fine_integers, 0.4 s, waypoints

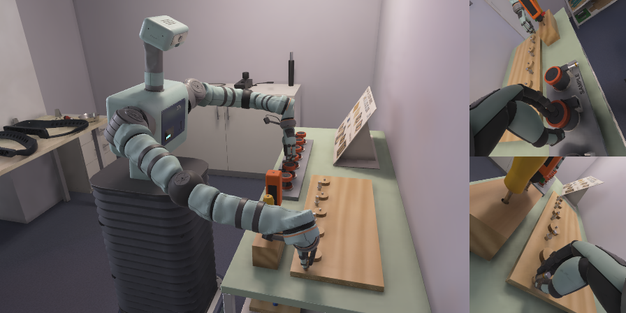R 621 -327 42, 0 0 -100, 26 97 0, 5, tips 13 29 104, 20 46 105, 5 47 106. L 484 217 100, -8 13 -99, -50 85 16, 30, tips 13 -18 104, 20 -60 105, 5 -60 105. Base. Camera 681 -1055 661, -29 87 -40, 95 29 -5
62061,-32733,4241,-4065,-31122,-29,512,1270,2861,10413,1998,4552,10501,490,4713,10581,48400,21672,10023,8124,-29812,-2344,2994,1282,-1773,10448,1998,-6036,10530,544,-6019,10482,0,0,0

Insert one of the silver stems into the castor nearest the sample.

61990,-32669,6946,-4066,-31175,-2,0,1300,3535,10222,1967,4327,10400,478,4074,10286,48400,21646,10031,8124,-29808,-2353,3011,1276,-1755,10480,1983,-6000,10511,560,-6116,10470,1,-1,-1
